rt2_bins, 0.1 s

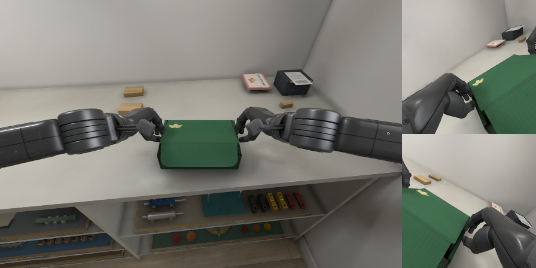R 523 -119 906, 22 28 -94, 96 13 26, 11, tips 16 34 124, 23 60 125, 6 61 125, -10 40 66, -21 39 59. L 521 124 907, 22 -27 -94, -96 11 -26, 7, tips 16 -38 123, 21 -60 126, 4 -59 125, -12 -60 122, -28 -62 109. Base. Head 0 36. Camera 156 0 1275, 71 0 -71, 0 -100 0

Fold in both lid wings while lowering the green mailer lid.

0 131 128 133 126 120 120 210 128 128 128 128 128 128 128 128 128 128 128 128 128 128 128 131 127 133 131 120 137 222 128 129 128 129 129 128 128 128 128 128 128 128 128 128 128 128 128 128 128 128
